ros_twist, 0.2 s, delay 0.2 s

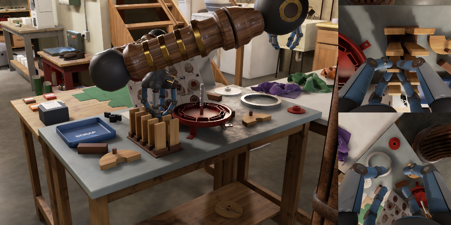R 497 -418 328, 0 0 -100, 0 100 0, 70, tips 0 -45 179, 44 0 179, 0 44 179, -44 0 179. L 591 236 125, 0 0 -100, -64 76 0, 23, tips 0 21 179, 21 0 179, 0 -21 179, -21 0 179. Camera -432 1005 605, 73 -58 -35, -63 -78 -1

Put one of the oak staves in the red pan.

right_twist: {linear: {x: 0.000, y: 0.000, z: 0.000}, angular: {x: 0.00, y: 0.00, z: 0.00}}
right_gripper: {position: 0.070}
right_thumb: {thumb_x: 0.000, thumb_y: 0.000, thumb_z: 0.000}
right_index: {index_x: 0.000, index_y: 0.000, index_z: 0.000}
right_middle: {middle_x: 0.000, middle_y: 0.000, middle_z: 0.000}
right_ring: {ring_x: 0.000, ring_y: 0.000, ring_z: 0.000}
left_twist: {linear: {x: 0.001, y: 0.000, z: 0.041}, angular: {x: 0.00, y: 0.00, z: 0.00}}
left_gripper: {position: 0.000}
left_thumb: {thumb_x: 0.000, thumb_y: -0.020, thumb_z: -0.013}
left_index: {index_x: -0.028, index_y: -0.001, index_z: -0.020}
left_middle: {middle_x: 0.001, middle_y: 0.028, middle_z: -0.019}
left_ring: {ring_x: 0.028, ring_y: 0.002, ring_z: -0.019}
